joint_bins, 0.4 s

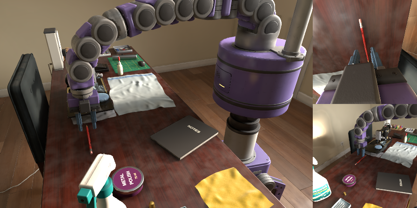R joints -5 30 -5 3 0 25 -83, 735 160 811, 4 2 -100, 99 15 5, 36. Torso joints 96. Camera 622 841 1276, -17 -84 -51, -98 20 -1

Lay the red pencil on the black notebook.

128 129 128 127 127 129 128 64 128
